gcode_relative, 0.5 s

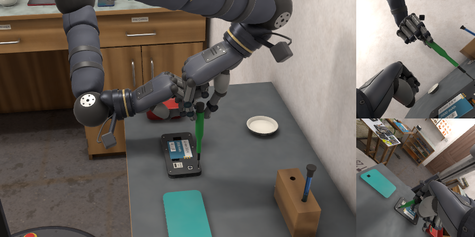R 501 -150 1021, -7 5 -100, -95 -31 5, 1, tips 14 38 124, 15 62 125, 7 45 62, -10 43 56, -21 40 52. L 490 -36 961, 83 26 -49, -51 2 -86, 0, tips 21 -44 81, 17 -48 124, 6 -44 74, -10 -40 66, -23 -38 60. Base. Camera 509 -868 1489, -6 83 -56, 100 7 -1

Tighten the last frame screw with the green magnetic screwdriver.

T1 G91 G1 X0.0 Y-0.7 Z-3.4 A0.0 B0.0 C0.0 S0.0
